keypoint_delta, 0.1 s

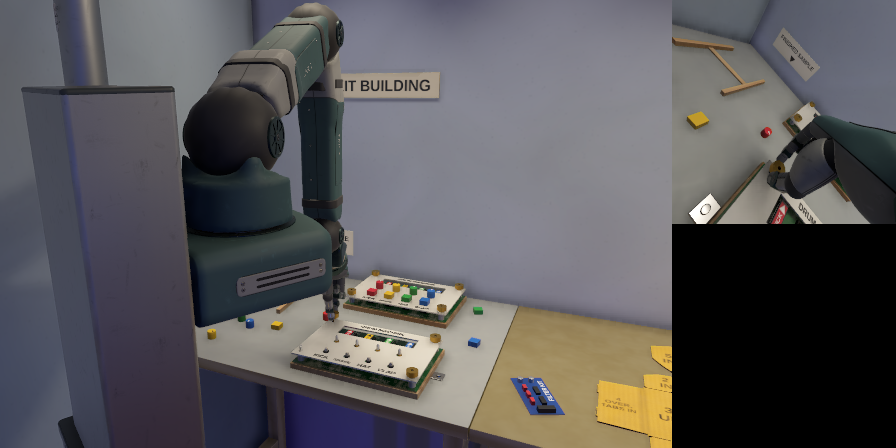R -12 492 1101, 0 100 0, 27 0 96, 7, tips 16 31 124, 16 62 125, 6 45 62. Base. Camera 550, 0 26 97, 100 1 0

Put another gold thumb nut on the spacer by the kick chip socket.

R500504500502500507498499493t501512496i502488496m500500500 B500500500
